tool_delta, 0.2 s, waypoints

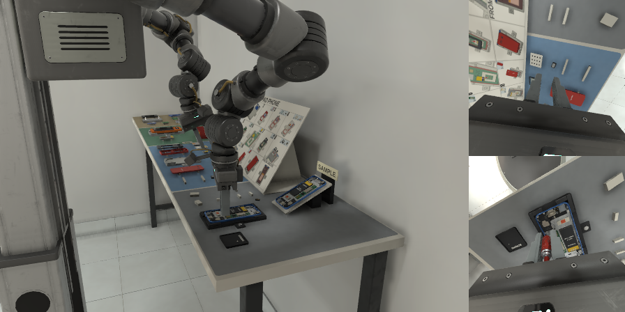R -26 388 817, 0 100 0, -15 0 99, 15. L -95 298 1141, 32 94 15, -90 35 -26, 22. Base. Camera 430, 0 29 96, 100 0 0

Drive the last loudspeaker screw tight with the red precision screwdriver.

R500500500500500500485 B500500500
